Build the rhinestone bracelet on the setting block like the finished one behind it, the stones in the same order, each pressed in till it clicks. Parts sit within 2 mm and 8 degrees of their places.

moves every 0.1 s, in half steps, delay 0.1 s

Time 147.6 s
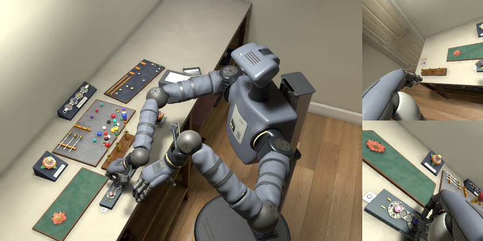C544 R437846514497600501407497537004t517533606i518561608m506544572r491539563l479539558e477790583 L482764443500600500596500528096t515512623i521394624m504394625r487393622l472396602e562762417

R528436562500492500500i500502500e486460576
R535436576500490500500r499500502
R539438584500488500500m500500501
R540442587501488497500r500501501
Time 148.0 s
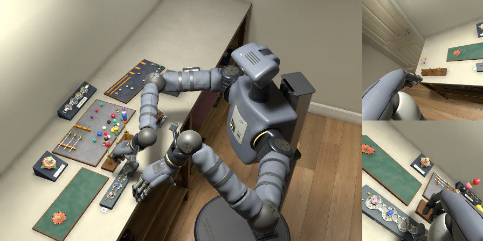C544 R443832528496600501405496531009t517529607i518564608m506544574r490539565l479539559e474782598 L482764443500600500596500528096t515512623i521394624m504394625r487393622l472396602e562762417

R539444588501488497500r500501501
R537444589502488499500e518468600
R533444591502488499500e525468597
R531446592501488497500e533476600
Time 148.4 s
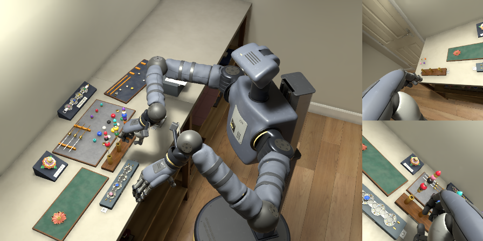C544 R452820547496600501402496522010t517529607i518564608m506544574r490540566l479539560e476776620 L482764443500600500596500528096t515512623i521394624m504394625r487393622l472396602e562762417

R530448592499488498500e542482600
R527450596500490500500e551484600
R520454599502490499500e561490602
R512462603502490499500e571498601
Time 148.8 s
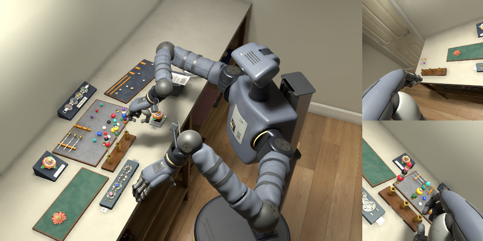C544 R458808568496600500401496513010t517529607i518564608m506544574r490540566l479539560e485772642 L482764444500600500596500528096t515512623i521394624m504394625r487393622l472396602e562762417

R506472604500490500500e584502599
R498482606500492500500
R491496609501494497500
R481508607501494497500
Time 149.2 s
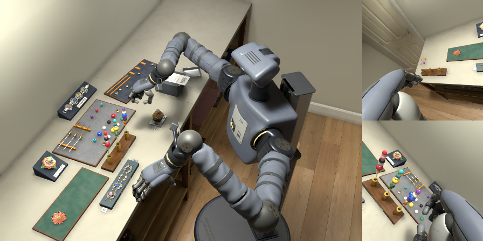C544 R458803591496600500400496507010t517529607i518564608m506544574r490540566l479539560e503772664 L482764444500600500596500528096t515512623i521394624m504394625r487393622l472396602e562762417

R476518605500494500500
R472526603501494502500
R469532600501494502500
R468538598500494500500
